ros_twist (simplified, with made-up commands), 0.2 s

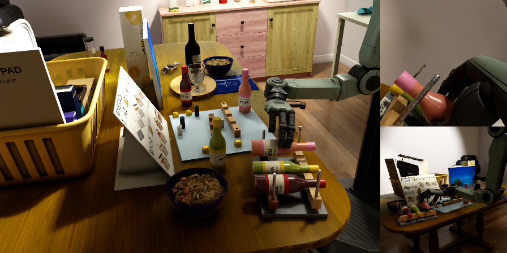R 595 73 105, 47 52 -71, 38 61 70, 45, tips 21 24 149, 30 87 150, 8 88 149, -13 52 68. Base. Camera 1233 747 666, -39 -79 -47, -88 47 -6

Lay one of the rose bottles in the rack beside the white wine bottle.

twist: {linear: {x: 0.000, y: 0.000, z: 0.000}, angular: {x: 0.00, y: 0.00, z: 0.00}}
gripper: {position: 0.030}
thumb: {thumb_x: 0.000, thumb_y: 0.000, thumb_z: 0.000}
index: {index_x: 0.000, index_y: 0.000, index_z: 0.000}
middle: {middle_x: 0.000, middle_y: 0.000, middle_z: 0.000}
ring: {ring_x: 0.000, ring_y: 0.000, ring_z: 0.000}
cmd_vel: {linear: {x: 0.000, y: 0.000}, angular: {z: 0.00}}
